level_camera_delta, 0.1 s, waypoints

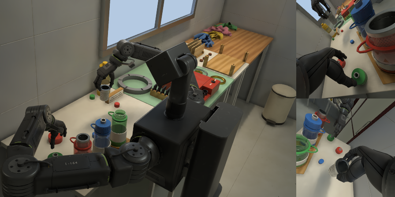R -108 706 1234, -1 100 1, -82 0 -57, 43, tips 13 10 104, 20 67 105, 5 66 105, -8 35 48, -18 34 43. L -253 809 954, 1 100 0, -26 0 -97, 69, tips 13 1 104, 20 -80 106, 5 -80 105, -8 -34 54, -18 -33 49. Base. Camera 1736, 7 51 86, 99 -13 0

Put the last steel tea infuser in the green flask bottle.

R549466431499473499486t501519497i499489499m500491498r500500500l500499500 L485560505500495501499t500500500i500500500m500500500r500500502l500500500 B500500500
